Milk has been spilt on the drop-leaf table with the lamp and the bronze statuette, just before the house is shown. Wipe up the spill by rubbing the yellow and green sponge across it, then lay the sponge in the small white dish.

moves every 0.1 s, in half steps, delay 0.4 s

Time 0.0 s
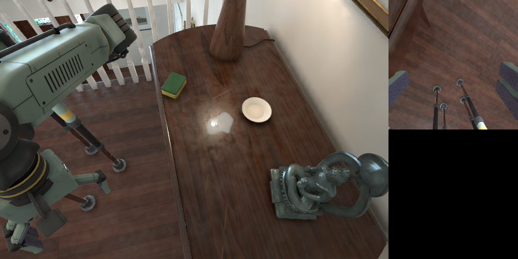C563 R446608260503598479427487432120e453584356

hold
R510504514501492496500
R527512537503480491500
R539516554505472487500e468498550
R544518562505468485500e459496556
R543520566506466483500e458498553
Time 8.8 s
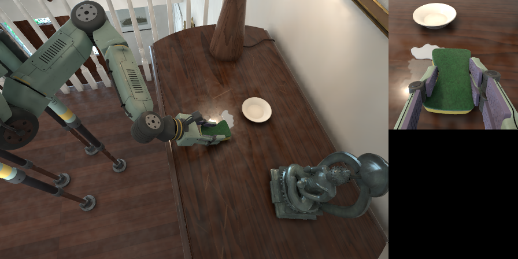C563 R522658327579556525530501404047e430605389

R534502543
R510502550
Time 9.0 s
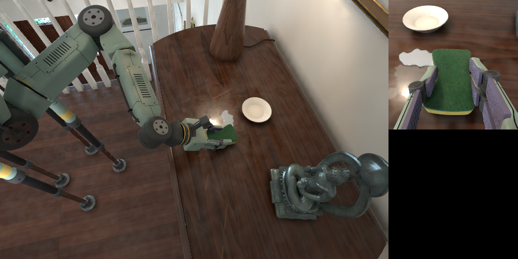C563 R529658326579556524529500404047e434606386

R495504551
R487504550
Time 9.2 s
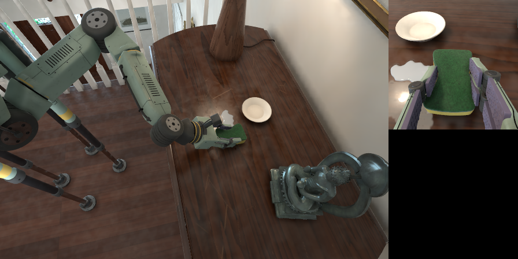C563 R536658329579556524529500404047e435606386

R487504550
R486504552
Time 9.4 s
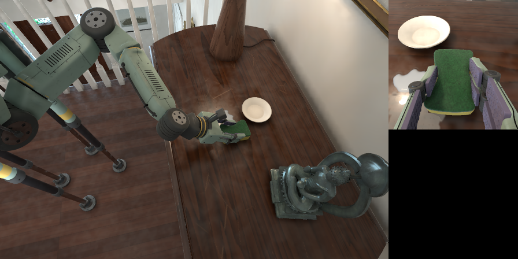C563 R537658334579556523529500404047e432606388

R487504550
R485504550
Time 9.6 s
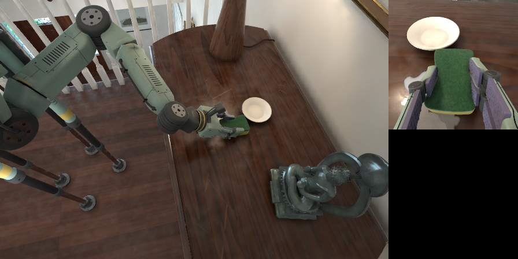C563 R536658338579556523528499404047e428606391

R485504550
R487504550
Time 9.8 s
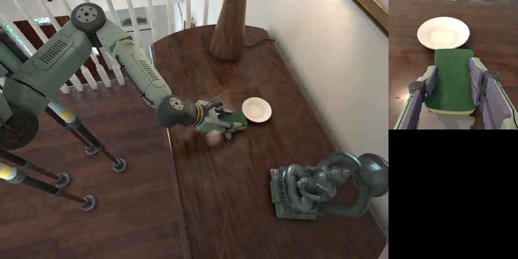C563 R534658344580556523528499404047e424606393

R489504543
R493504527
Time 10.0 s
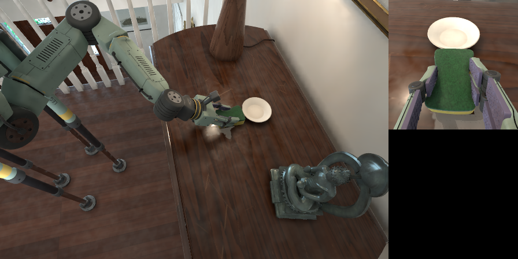C563 R533658349580556523528499404047e419606395

hold
hold
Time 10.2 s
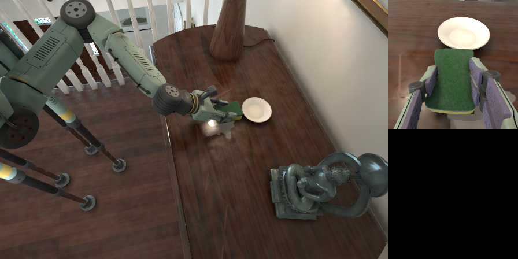C563 R531658354580556523528499404047e415606397

hold
R501464504502500501500
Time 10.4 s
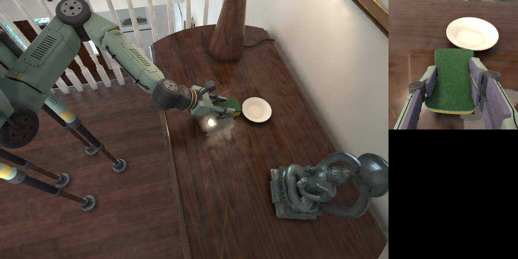C563 R530658356580556523528499404047e413606398

R509426503503502499500e492450493
R542422495502506494500e514454484
